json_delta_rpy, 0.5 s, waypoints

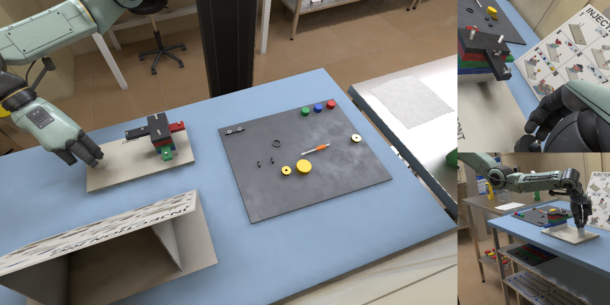R 690 -204 88, 0 0 -100, 47 88 0, 40, tips 19 26 148, 31 85 150, 8 86 150, -13 48 80. Base. Camera 936 246 600, -51 -14 -85, -20 98 -4

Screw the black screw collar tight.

{"arm": {"position": {"x": -0.3, "y": -0.2, "z": -0.2}, "grip": 0.15, "thumb": {"thumb_x": 1.0, "thumb_y": 11.8, "thumb_z": -1.0}, "index": {"index_x": -1.1, "index_y": -9.3, "index_z": 0.0}, "middle": {"middle_x": 0.0, "middle_y": -8.4, "middle_z": -0.6}, "ring": {"ring_x": 0.0, "ring_y": 0.0, "ring_z": -1.0}}}
